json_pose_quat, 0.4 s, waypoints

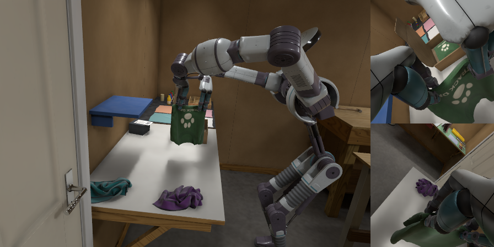R 617 204 1163, 11 0 -99, 0 100 0, 2, tips 21 41 154, 32 63 155, 6 64 155. L 737 207 1163, 11 0 -99, -1 100 0, 2, tips 22 -41 154, 33 -63 155, 6 -65 155. Base. Camera 639 1528 1509, 5 -95 -32, -99 -7 7
{"right": {"position": [0.617, 0.204, 1.163], "rotation": [0.053, 0.001, 0.999, 0.000], "gripper": 0.002, "thumb": [0.021, 0.041, 0.154], "index": [0.032, 0.063, 0.155], "middle": [0.006, 0.064, 0.155]}, "left": {"position": [0.737, 0.207, 1.163], "rotation": [0.054, -0.003, 0.999, -0.002], "gripper": 0.002, "thumb": [0.022, -0.041, 0.154], "index": [0.033, -0.063, 0.155], "middle": [0.006, -0.065, 0.155]}, "base": [0.000, 0.000, 0.000]}

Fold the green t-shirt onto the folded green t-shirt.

{"right": {"position": [0.616, 0.202, 1.163], "gripper": 0.000, "thumb": [0.025, 0.075, 0.141], "index": [0.028, 0.042, 0.146], "middle": [0.007, 0.053, 0.149]}, "left": {"position": [0.737, 0.206, 1.163], "rotation": [0.054, -0.002, 0.999, -0.001], "gripper": 0.000, "thumb": [0.025, -0.077, 0.140], "index": [0.028, -0.042, 0.146], "middle": [0.006, -0.055, 0.150]}, "base": [0.000, -0.026, 0.000]}
